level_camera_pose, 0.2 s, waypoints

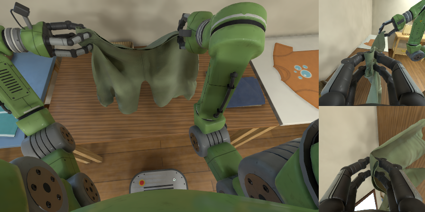R 82 311 419, -17 57 80, -4 81 -58, 0, tips 19 -9 148, 18 7 147, -18 6 148, -18 -8 147. L -215 310 389, 93 21 30, 31 0 -95, 0, tips 18 7 148, 18 -7 147, -18 -7 148, -18 9 148. Base. Head -5 62. Camera 806, 0 88 47, 100 0 0
R520578355483557580496581442000t500500500i500500500m500500500r500500500 L446578347593521530531500405000t500500500i500500500m500500500r500500500 B500500500 E500500

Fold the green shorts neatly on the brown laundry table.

R520578355483557580495581441000t499532480i500459470m500460469r500540472 L446578347593520530530499405000t500468480i500541471m500543469r500458471 E499501
